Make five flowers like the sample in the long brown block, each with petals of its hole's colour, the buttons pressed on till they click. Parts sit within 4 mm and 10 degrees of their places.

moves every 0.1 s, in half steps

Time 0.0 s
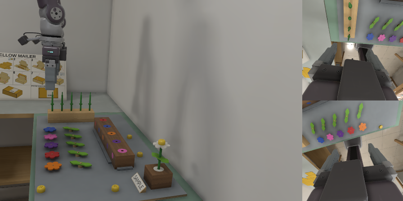C514 R416558477500600499526500403094e394437460 L390564573500600500525500403094e371441556

R499498498 L499498498
B504497505
B514489517
R502500496 B524482530
B527480533
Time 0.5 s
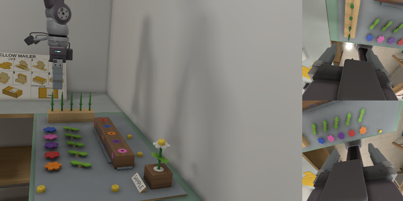C514 R422558479500600499532499405094e401437460 L391564574501600500531500405094e374441555

B522484526
hold
hold
hold
hold
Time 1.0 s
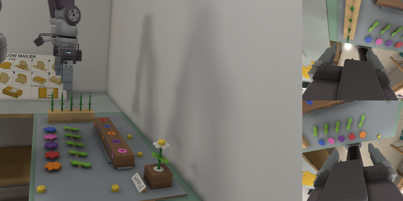C514 R426557481500600499535499406094e407436461 L392564574501600500534500406094e376441555

hold
hold
hold
L500498497
hold
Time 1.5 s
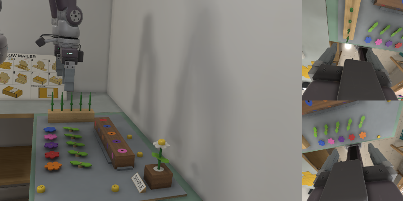C514 R428558480499600499535500406094e408437461 L394564574500600500534500406094e376441555

hold
R496500498 L496500498
R502510499e503512500 L502510499e503512500
R503526498e500528500 L503526498e502528499
R500542497e501542502 L500540497e500540500
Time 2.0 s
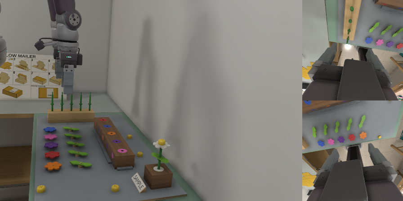C514 R428562481500600499535499406094e408440462 L394568574500600500534500406094e376445555

R498548497e504548502 L498546497e502548503
R498546497e502546503 L498546497e502546503
R498542497e501544502 L498542497e501544502
R499532498e498536497 L499530498e498536497
R499518498e494524495 L499516498e495522494
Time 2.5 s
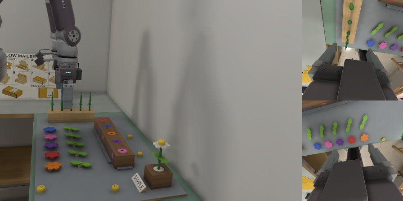C514 R428574481500600499535499406094e408452462 L393580574500600500534500406094e377457556

hold
hold
hold
hold
R501498494500500500460 L499498498500498500460
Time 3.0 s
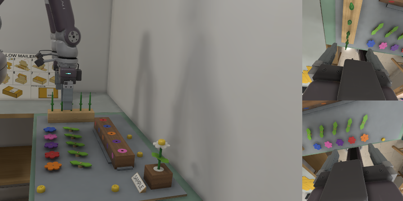C514 R428574481500600499535499406092e407453461 L393580574500600500534500406094e376458555

R506500485500500500460 L494496499500490500460
R514502469500500500464 L488494501500480500460
R524506446 L484490502500472500470
R537510426 L480490503500466500500
R544512416 L478492504500462500500
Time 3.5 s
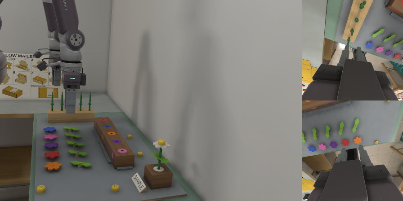C514 R435576468499600500535500406041e413454455 L390578575500600500556500417024e373456555

R544514413 L479494506500462500500
R544516413 L479496506500462500500
R543518414 L481500505501464502500
R539520422 L485506504501474502500
R533520434 L491510502500484500500
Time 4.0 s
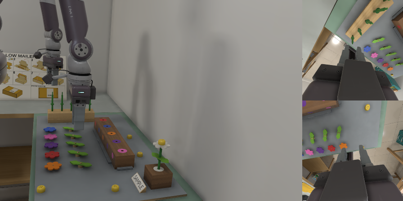C514 R446581446499600500535501406041e423458441 L385579577500600500579500438024e371456557

R522520453 L494508502
R512516473 L496502501502498499500
R504508489
R499502496 L499498498500500500500
hold
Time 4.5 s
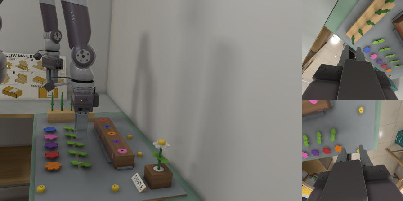C514 R449584441499600500535500406041e427461437 L385580577500600500580500440024e371457558

hold
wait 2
R499498498
L498496497
hold
hold
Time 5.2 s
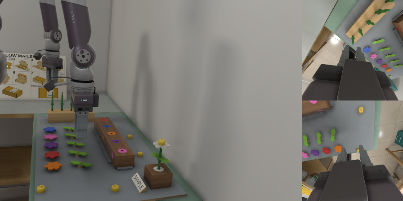C514 R449584441499600499535500406041e427461437 L385580577500600500580500440024e371457558

hold
L500514500
L500530500
R499498498 L500542500
L500550500
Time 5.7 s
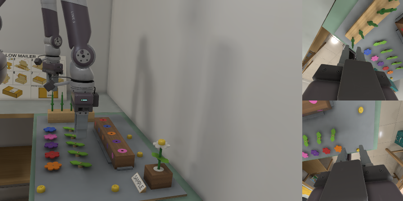C514 R449584441499600499535500406041e427461437 L385587577500600500580500440024e373462561

L500554500
L499552498
L498544497
L498532497
L499516498
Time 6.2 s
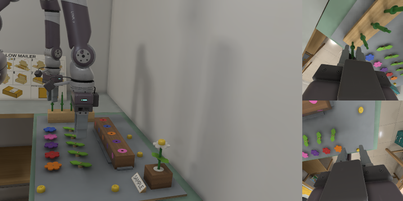C514 R449584441499600499535500406041e427461437 L385600577500600500580500440024e378473567

L499504498
hold
hold
L499498498500500500476
hold
hold
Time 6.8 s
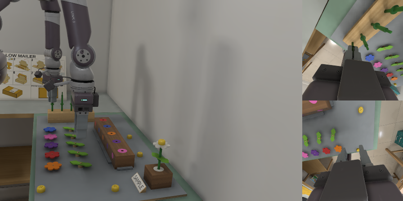C514 R449584441499600499535500406041e427461437 L385600577500600500580500440007e378474567

hold
L497494500
L499478498
L499462498
L499448498
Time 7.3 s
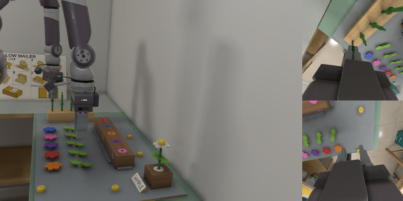C514 R449584441499600499535500406041e427461437 L385594577500600500580500440007e377470566

L502442493500502500500
L525456476500508500500
L548476458500516500500
L568488441498524501500
L578492430498528501500
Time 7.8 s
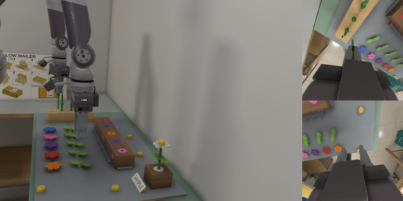C514 R449584441499600499535500406041e427461437 L398586567499600501571501429007e381462555

L581494425499528498500
R496498498 L580496426498528497500
L581498425499528498500
L581500425499528498500
L581500425499530498500
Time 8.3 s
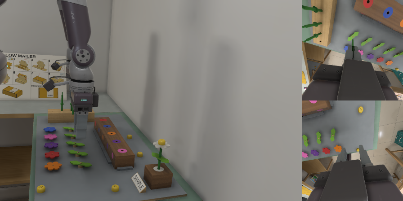C514 R449584441499600499535500406041e427461437 L420585547500600501550501413007e394463538

L582500427499530498500
L582502427499528498500
L581502428499528498500
L580502426497528500500
L582504427497528500500
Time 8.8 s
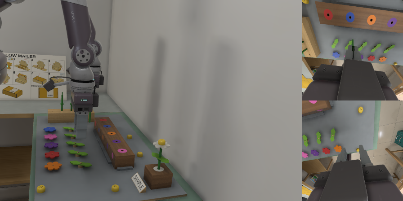C514 R449584441499600499535500406041e427460437 L443586527499600501525501403007e404469524

L582504427499530498500
L582506427498530497500
L579508429498528497500
L578508430499528498500
L569510439499524498500
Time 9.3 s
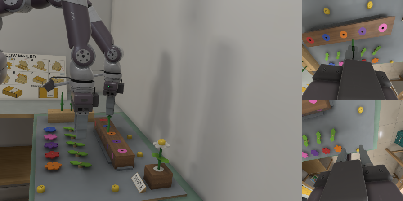C514 R449584441499600499535500406041e427460437 L465587508499600501498501400007e413482512

L555512450499520498500
L536510468499514498500
L519510483
L507506492499504498500
hold
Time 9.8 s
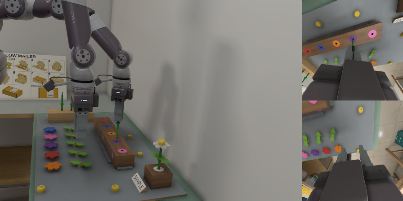C514 R449584441499600500535500406041e427460437 L473590501500600500489500401007e416492507

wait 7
L497498502
hold
hold
hold
L497500500
L498502497
L498504497
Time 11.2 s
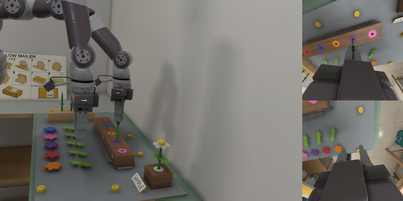C514 R449584441499600500535500406041e427460437 L472590501500600500489500401007e416492507

L497506500
L498508501
L498508501
L497508502
L496508501
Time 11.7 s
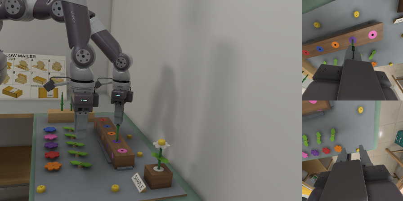C514 R449584441499600500535500406041e427460437 L473593501500600500489500401007e417494507

L496512501
L498508501
L498508501
L497508502
L496508501
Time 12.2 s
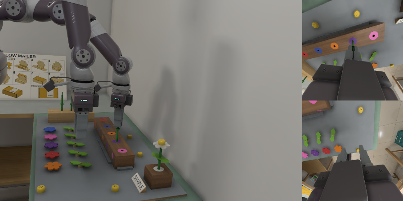C514 R449584441499600500535500406041e427460437 L473596501500600500489500401007e417497507

L496508501
L498508501
L498508501
L497508502
L497508502
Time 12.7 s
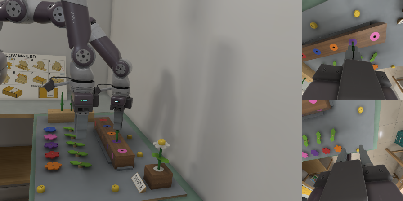C514 R449584441499600500535500406041e427460437 L473599501500600500489500401007e417499507

L496506501
hold
hold
L498498501
hold
